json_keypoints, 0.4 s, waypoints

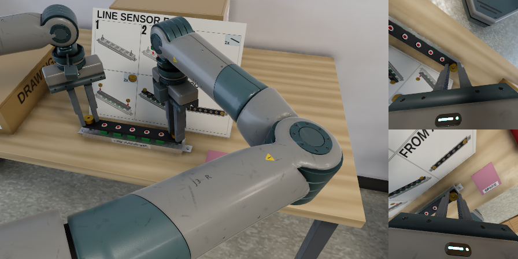R 579 -412 57, 0 0 -100, -84 -54 0, 24. L 632 -174 56, 0 0 -100, -48 88 0, 25. Camera 11 -455 604, 73 0 -69, 0 -100 1
{"right": {"points": [578.7, -411.8, 177.1, 597.1, -399.6, 57.1, 560.0, -423.5, 57.1]}, "left": {"points": [631.5, -173.6, 176.2, 621.0, -154.5, 56.1, 642.5, -193.6, 56.3]}}

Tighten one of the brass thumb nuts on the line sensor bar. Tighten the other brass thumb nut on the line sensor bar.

{"right": {"points": [578.6, -412.1, 176.9, 586.6, -406.5, 56.8, 569.7, -417.3, 56.9]}, "left": {"points": [631.6, -173.1, 176.1, 628.8, -163.6, 56.1, 634.3, -182.8, 56.1]}}
